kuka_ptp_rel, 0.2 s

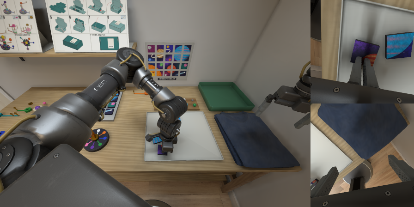R joints 125 20 -125 83 -72 35 149, 589 -232 270, 0 0 -100, 0 -100 0, 110. L joints 95 15 -117 122 -66 -9 131, 393 125 29, 0 0 -100, 89 45 0, 6. Torso joints 708. Base. Head 29 43. Camera 123 40 609, 64 35 -68, 48 -88 0

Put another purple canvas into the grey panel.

R: PTP_REL {A1 -0.06, A2 0.02, A3 -0.07, A4 -0.12, A5 0.04, A6 0.02, A7 -0.13}
L: PTP_REL {A1 1.27, A2 -2.04, A3 0.11, A4 -1.56, A5 -1.82, A6 4.37, A7 0.80}
L: GRIP(46.0)
